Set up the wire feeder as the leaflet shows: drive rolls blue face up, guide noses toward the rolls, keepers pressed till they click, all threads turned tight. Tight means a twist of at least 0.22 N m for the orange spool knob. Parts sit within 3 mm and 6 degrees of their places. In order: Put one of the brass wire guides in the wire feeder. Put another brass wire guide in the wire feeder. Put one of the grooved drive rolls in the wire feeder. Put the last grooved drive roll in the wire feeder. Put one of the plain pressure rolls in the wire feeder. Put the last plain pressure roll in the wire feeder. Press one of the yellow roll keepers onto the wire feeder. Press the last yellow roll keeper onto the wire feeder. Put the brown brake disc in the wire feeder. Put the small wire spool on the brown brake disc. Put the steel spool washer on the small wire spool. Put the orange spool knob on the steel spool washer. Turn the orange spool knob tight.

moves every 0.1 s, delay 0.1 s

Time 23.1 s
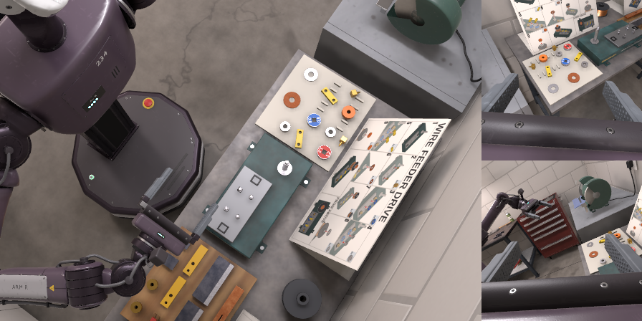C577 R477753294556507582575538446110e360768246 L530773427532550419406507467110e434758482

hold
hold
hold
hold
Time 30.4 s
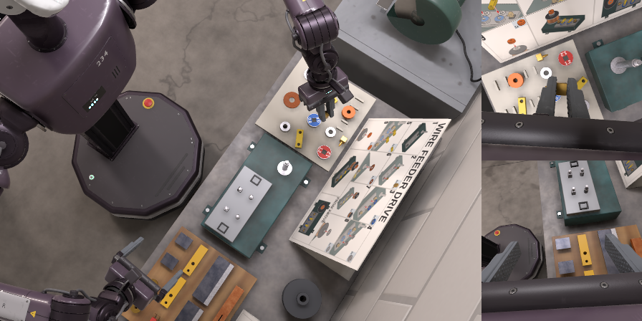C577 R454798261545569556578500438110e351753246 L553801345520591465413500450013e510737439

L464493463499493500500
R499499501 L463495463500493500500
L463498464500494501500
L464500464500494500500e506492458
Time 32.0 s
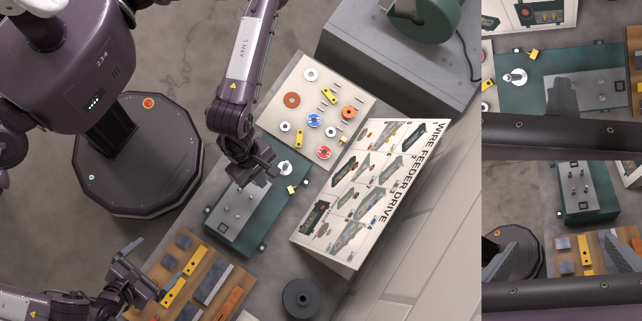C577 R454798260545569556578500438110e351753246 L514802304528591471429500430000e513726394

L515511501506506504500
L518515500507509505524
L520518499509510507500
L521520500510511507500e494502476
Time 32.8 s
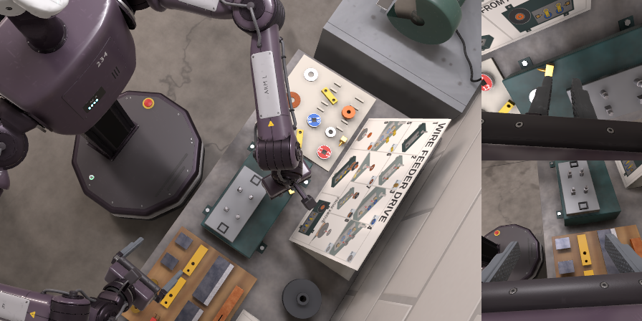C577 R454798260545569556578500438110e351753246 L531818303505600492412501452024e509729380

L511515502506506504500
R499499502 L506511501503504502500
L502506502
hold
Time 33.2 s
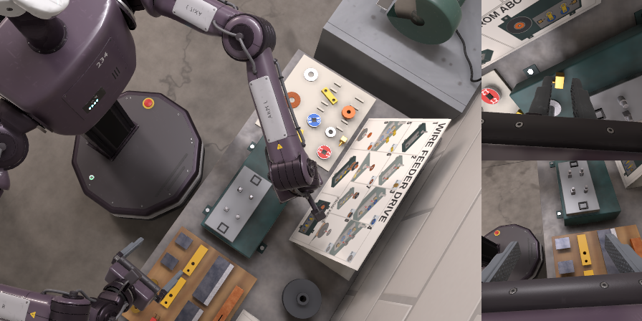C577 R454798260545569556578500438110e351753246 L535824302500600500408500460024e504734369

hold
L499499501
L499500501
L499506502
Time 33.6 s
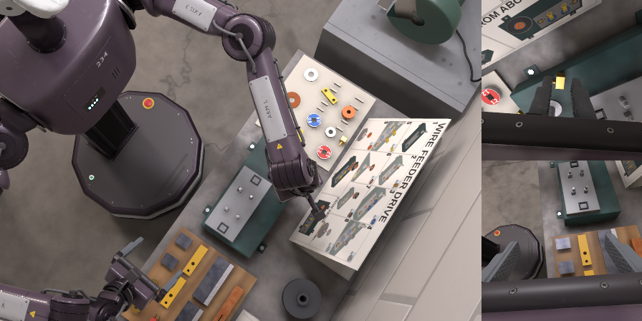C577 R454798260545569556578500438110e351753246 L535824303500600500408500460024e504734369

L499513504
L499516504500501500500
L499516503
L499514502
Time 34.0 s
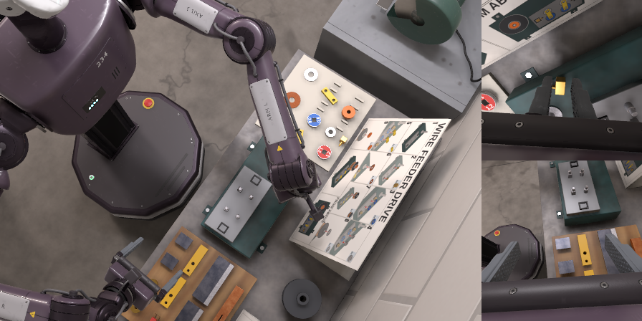C577 R454798260545569556578500438110e351753246 L535830303500600500408500461024e505737369

L499512502
L500506502
hold
hold
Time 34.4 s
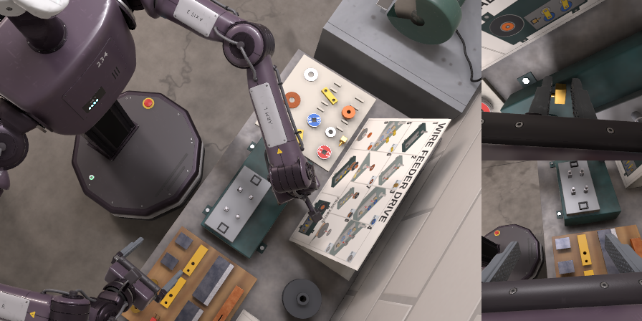C577 R454798260545569556578500438110e351753246 L535835303500600500408500461024e505740368

L499500502500500500476
hold
hold
L499499502
hold
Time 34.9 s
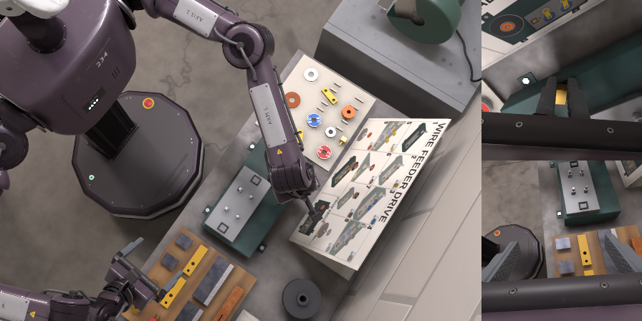C577 R454798260545569556578500438110e351753246 L535835303500600500408500461013e504740368

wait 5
L500499503
hold
L499499503
hold
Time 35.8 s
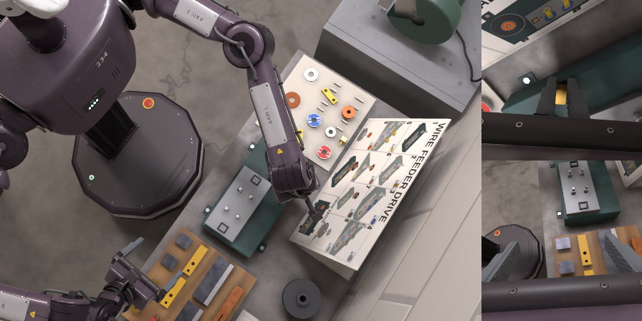C577 R454798260545569556578500438110e351753246 L535835303500600500408500461013e505740368

hold
L499489502
L499478502
L498466503497500498500
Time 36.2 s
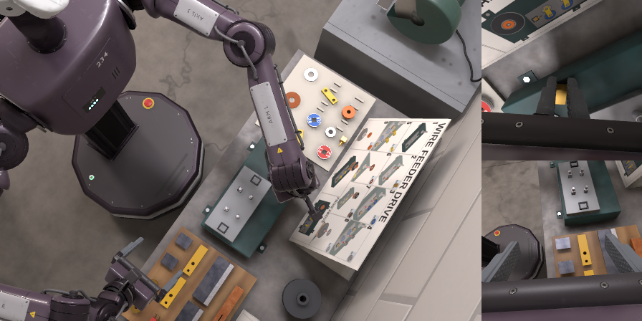C577 R454798260545569556578500438110e351753246 L535833304500600500408500461013e505739369

L496460505493500497500
L496462507488499495500
L494469508485499493500
L493473508483500493500
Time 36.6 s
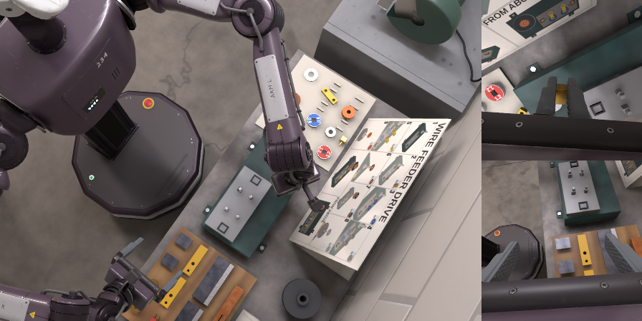C577 R454798260545569556578500438110e351753246 L534818305505599489408501461013e510730382

L492475508483500493500
L491478509483500493500
L490482511483500493500
L488485513483499493500
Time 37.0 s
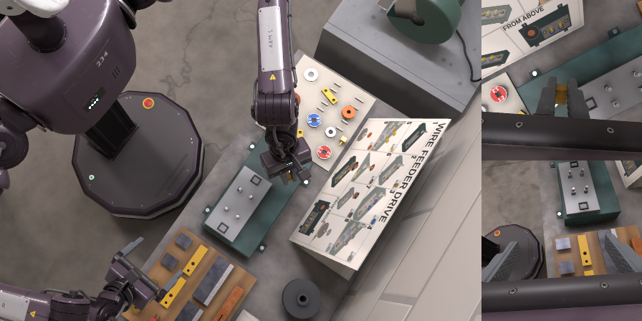C577 R454798260545569556578500438110e351753246 L531807308517592465408501460013e515728406

L487488515483499493500
L486492517483500493500e493511547
L485496518483500493500
L485500517483500492500
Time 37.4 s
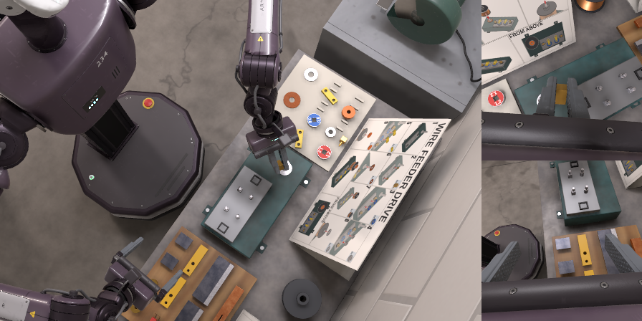C577 R454798260545569556578500438110e351753246 L525801315528575440409501459013e512734433

L486505515483500492500
L488508513483500493500
L490510512483500493500
L491513510483500493500
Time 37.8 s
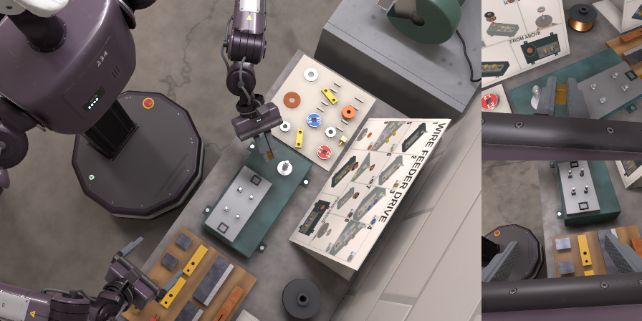C577 R454798261545569556578500438110e351753246 L519803321535557425409501458013e507742446

L492516509482500492500
L494519508482500492500e499528498
L494520508482499492500e502534490
L494521508482499492500e503537484
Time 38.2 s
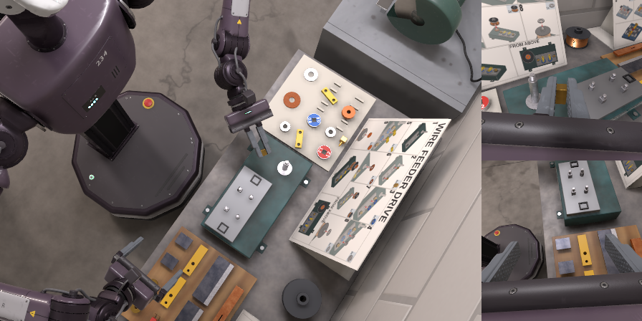C577 R454798261545569556578500438110e351753246 L516810325540532414409500458013e503753451

L494521508483500492500
L494521506486500493500
L494521504489500495500
L496519502494500497500
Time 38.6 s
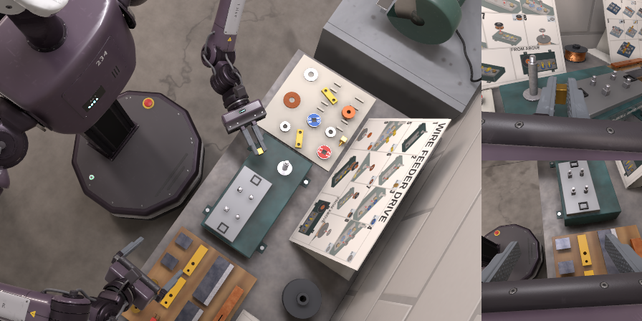C577 R454798261545569556578500438110e351753246 L514820328543507410410500457013e504768444

L498516501
L499510501
hold
hold
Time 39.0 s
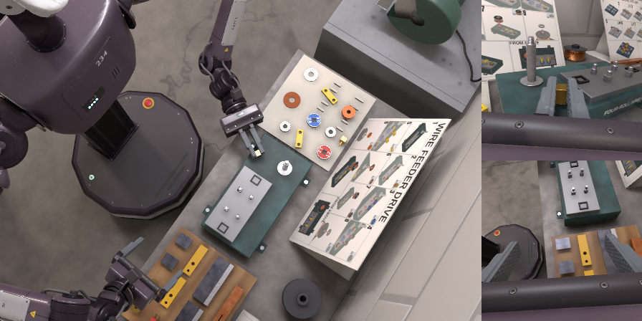C577 R454798261545569556578500438110e351753246 L513827329543501410410500457013e503775439

hold
hold
L500499500499500500500
hold
L500500500
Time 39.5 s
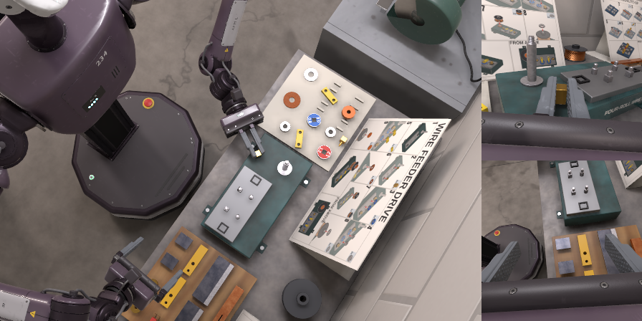C577 R454798261545569556578500438110e351753246 L513827328543500410410499457013e503775439

hold
hold
hold
L499502501
L499505501
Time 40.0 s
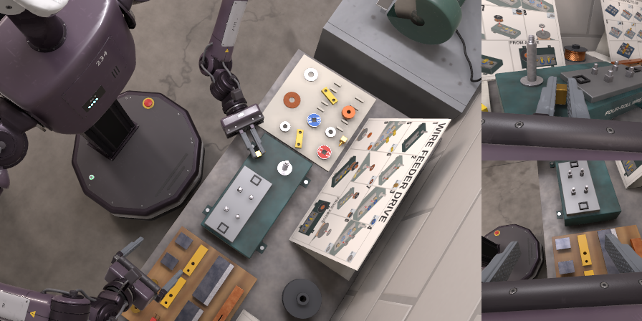C577 R454798261545569556578500438110e351753246 L513828328543500410410499457013e503776439

L499505501
L499503501
hold
hold
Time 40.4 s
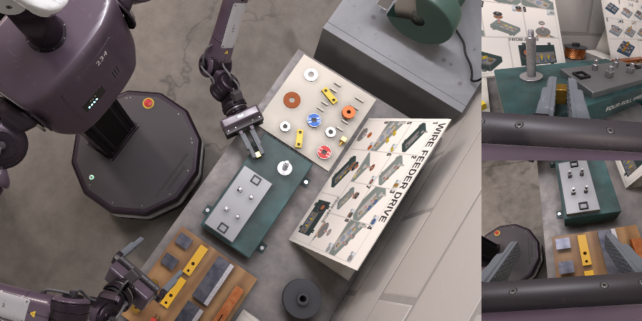C577 R454798261545569556578500438110e351753246 L513829328543500410410499457013e503777438

L500500501500500500512
hold
hold
hold
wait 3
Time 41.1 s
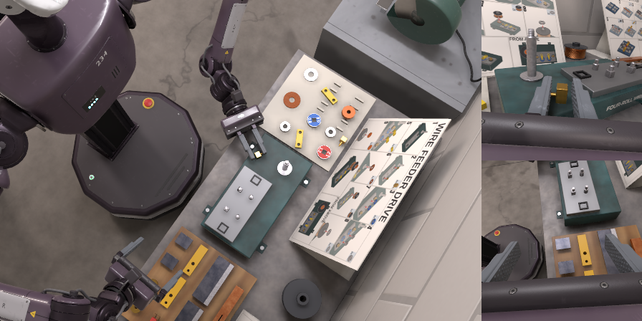C577 R454798261545569556578500438110e351753246 L513830328543500410410499457025e503777438

hold
L499493501502500500500
L500488500504500502500
L500488500508500504500
L500491500512500505500
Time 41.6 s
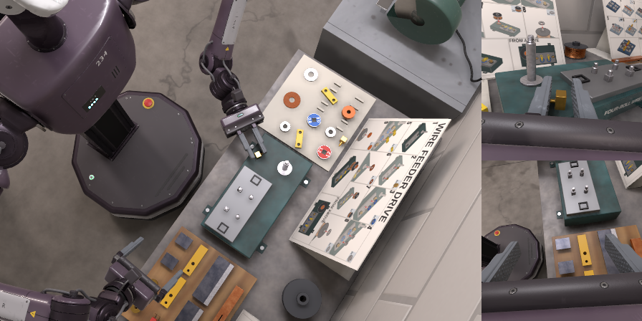C577 R454798261545569556578500438110e351753246 L513827328543505410410499457025e503774440

L500493499514500507500
L499494499515500508500e502473512
L499494500516500507500
L499494500516500507500
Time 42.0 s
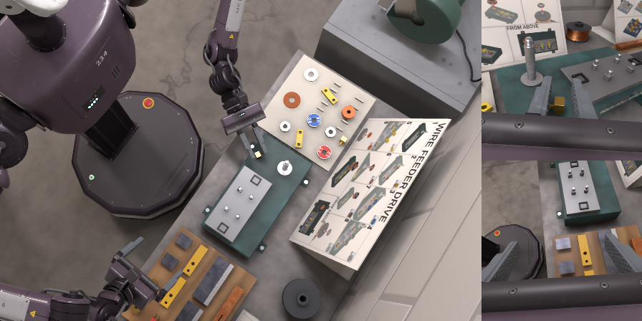C577 R454798261545569556578500438110e351753246 L513824327541529414410500457025e504763446

L499494500516501508500
L498494501516501508500
L498494502516500508500
L499495502516500507500
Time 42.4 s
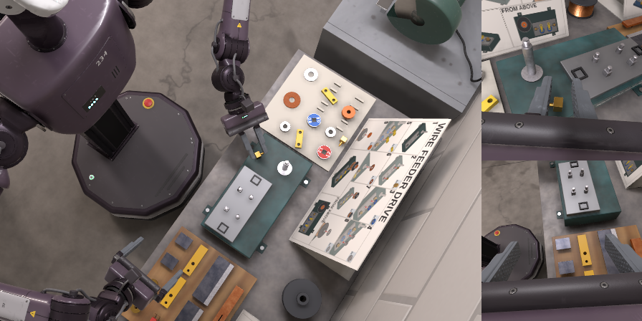C577 R454798261545569556578500438110e351753246 L513821327536553424410500457025e504754450

L499496502515500507500
L499496502514500507500
L499499502511500505500
L499503502507500503500
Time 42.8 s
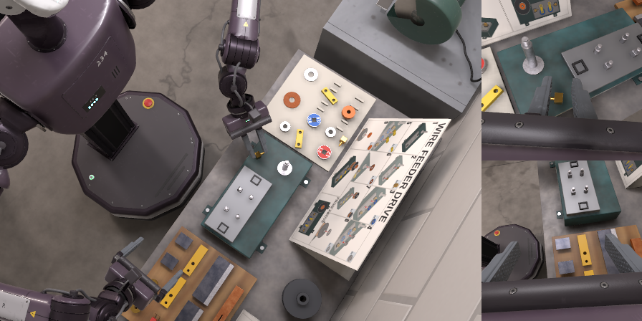C577 R454798260545569556578500438110e351753246 L513819327531571437410500456025e507748445

hold
hold
hold
L499507502500501500500
L499514502
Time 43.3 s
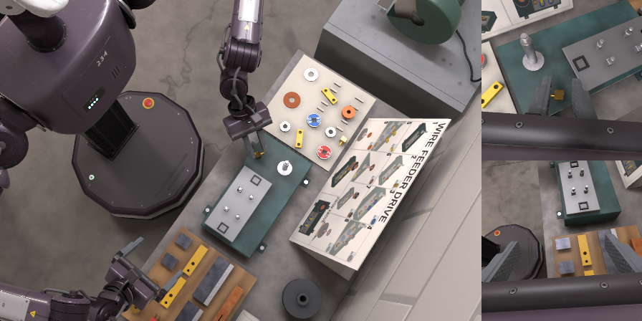C577 R454798261545569556578500438110e351753246 L513820328529574440410500457025e509747442

L500518503
L499517502499501500500
L499515502
L500512502500500500500
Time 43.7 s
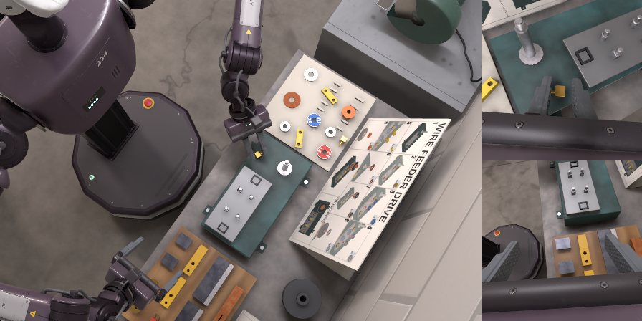C577 R454798260545569556578500438110e351753246 L513827328528574439409500458025e509750442

L499507501
hold
hold
L500499501500500500475
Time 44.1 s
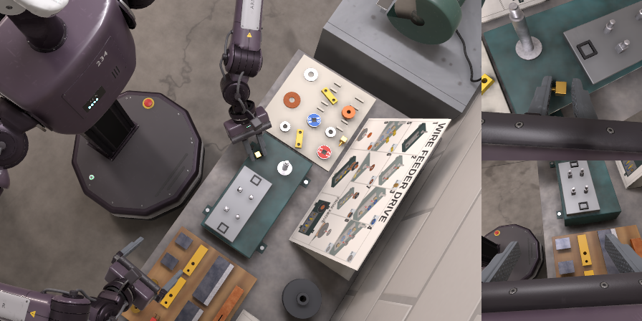C577 R454798260545569556578500438110e351753246 L513831328528574439409500458025e509751441

hold
hold
hold
L499499501
hold
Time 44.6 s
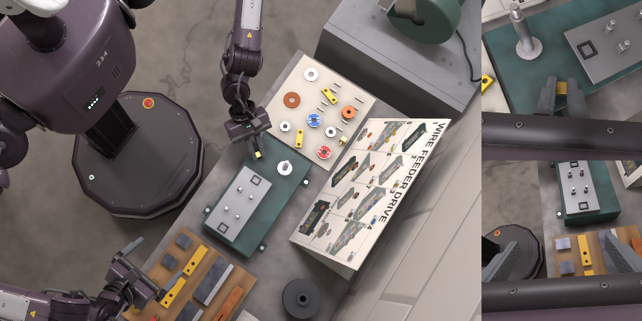C577 R454798260545569556578500438110e351753246 L513831328528574439409500458013e509751441

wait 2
L499490500e502494499
L498481496500499500500e504490494
L491477483500494500500
L485478470500490500500
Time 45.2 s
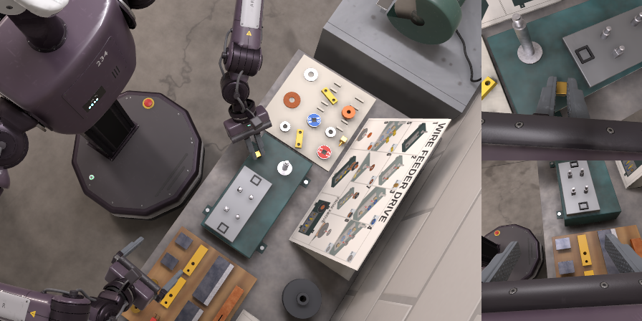C577 R454798261545569556578500438110e351753246 L513826328529574439410500457013e509749441

L482480461500488500500
L480482457500486500500
L478487456500485500500e505496409
L478493455500485499500e492500407
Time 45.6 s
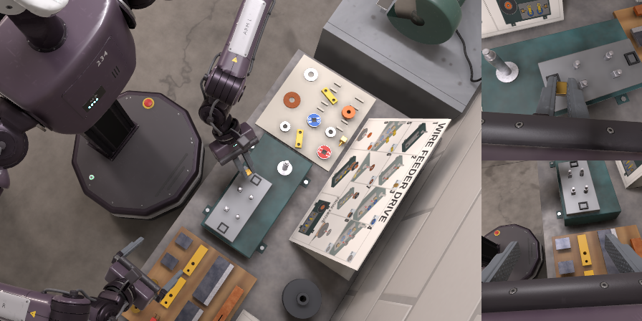C577 R454798260545569556578500438110e351753246 L505818311538574445418499442013e517747414

L478501455500486499500e480497412
L477509457500486500500e470487417
L479512462500487500500e463481429
L482513467500488500500e460483442
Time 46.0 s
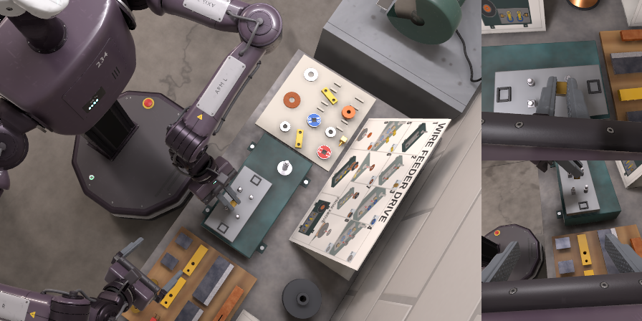C577 R454798260545569556578500438110e351753246 L496819291550574455433500426013e509744375

L487512478500492500500e469492461
L493510488499496500500e482499480
L497506497
L499502501
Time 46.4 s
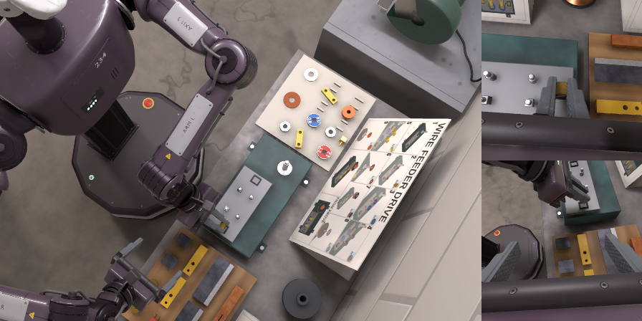C577 R454798260545569556578500438110e351753246 L490824280555574462443500418013e496740356

hold
hold
hold
L500499501
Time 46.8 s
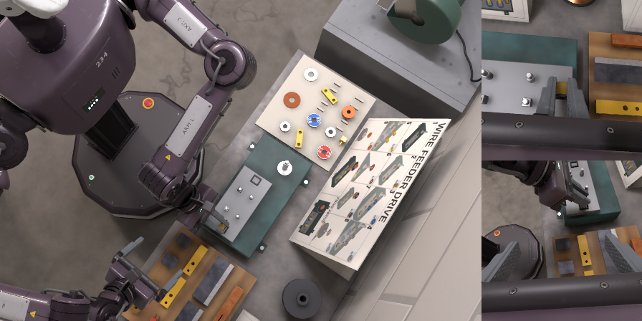C577 R454798261545569556578500438110e351753246 L490825280555574462443500418013e495740356

L501499501500499499500
L501501501
L500502501
L499503501
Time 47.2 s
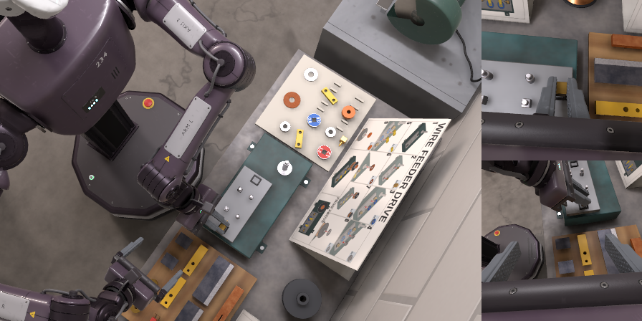C577 R454798260545569556578500438110e351753246 L490825279556574462444501417013e495740356

L499503501
L500503502
L500503502
hold
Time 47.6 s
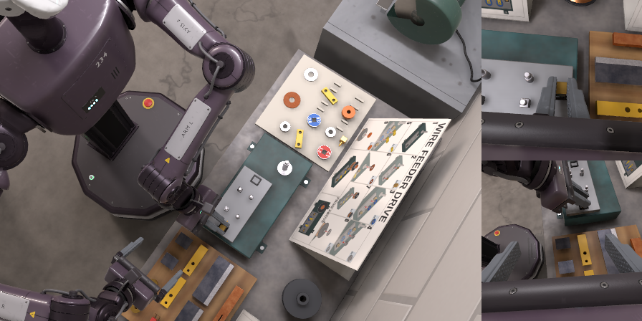C577 R454798260545569556578500438110e351753246 L490827279556573462444500417013e495741355

L500501501
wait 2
L500500501500500500510
L500500501500500500508
hold
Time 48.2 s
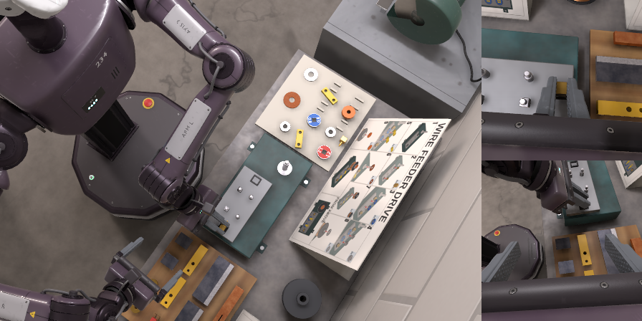C577 R454798260545569556578500438110e351753246 L490828279556574462444501417013e494742355

hold
hold
hold
hold
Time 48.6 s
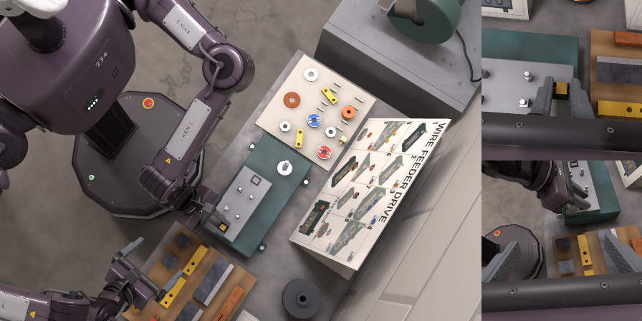C577 R454798260545569556578500438110e351753246 L490828279556574462444501417021e494742355

hold
L499490502
L501480503499500500505e501484503
L512475510e505470510
L524474519500500500500e512467520
L533476526501500501500e520474532
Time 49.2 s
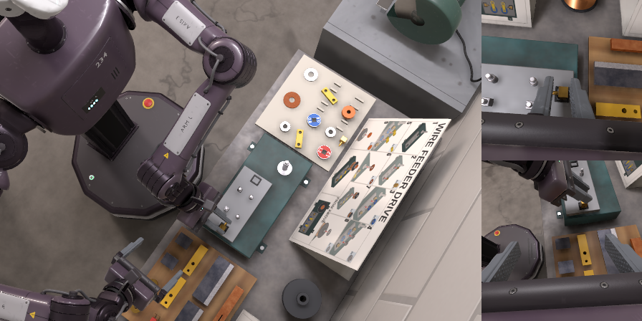C577 R454798260545569556578500438110e351753246 L492821281556573462444500417021e496734357

L537479530
L539482531
L540485531
L540489532501500501500
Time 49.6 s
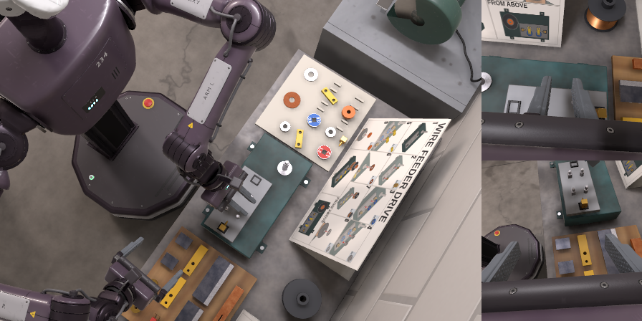C577 R454798261545569556578500438110e351753246 L508812293556574462444500417026e505725374

L540492532
L541494532
L542496532
L542500533
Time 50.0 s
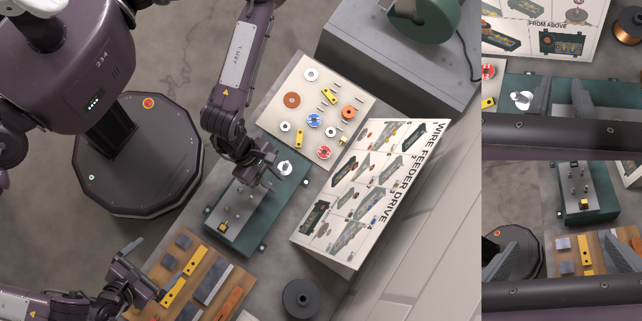C577 R454798260545569556578500438110e351753246 L529808308555575463443501418026e513724401

L541503533500500501500
L540506532
L540510532
L539514531501500500500
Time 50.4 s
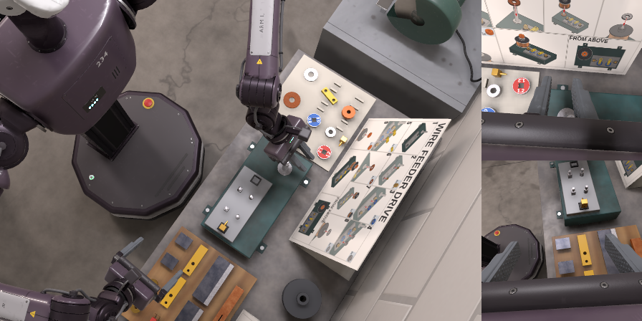C577 R454798260545569556578500438110e351753246 L545809320554576463443500418026e514727415

L539518530501500501500
L537522529
L535523528e499519517
L530522525e500520512
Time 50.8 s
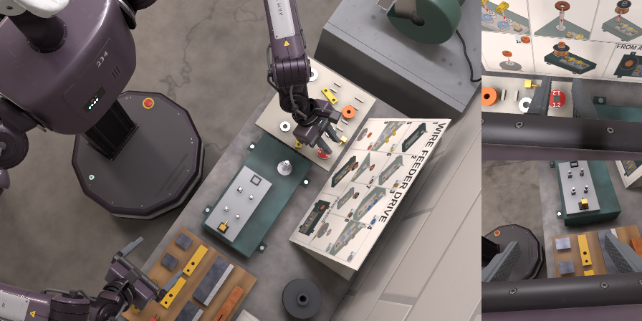C577 R454798260545569556578500438110e351753246 L563817333553577464443500418026e513732427

L524520521500500500500e500514506
L515517512e501511500
L506514505e502508496
L501508502
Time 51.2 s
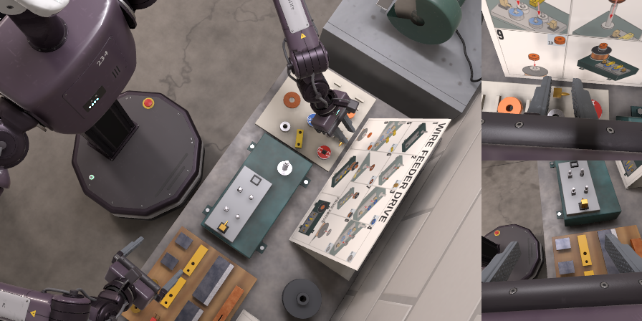C577 R454798261545569556578500438110e351753246 L574827342553577464443500418026e513739431

hold
hold
hold
hold
L499506501500499500500
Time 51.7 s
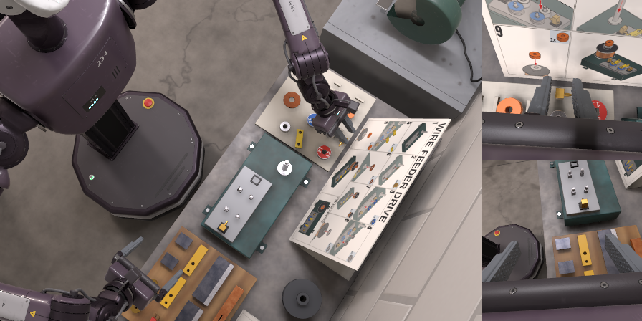C577 R454798261545569556578500438110e351753246 L574829342553577464443500418026e513740430

L499514501500498500500
L498517501500498500500
L499516501499498500500
L499515502
